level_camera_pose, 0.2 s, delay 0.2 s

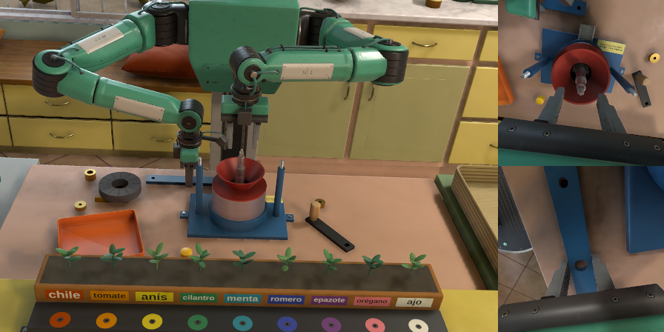R -106 999 1404, 0 100 0, 3 0 -100, 33. L 34 775 1253, 0 100 0, 100 0 2, 50. Base. Camera 1791, 4 56 83, 100 -6 0
R473750601500600500503500400033 L508694563500600500600500502050 B500500500

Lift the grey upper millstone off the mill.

R473751601501600499503499400023 L508704563500600501600500502040
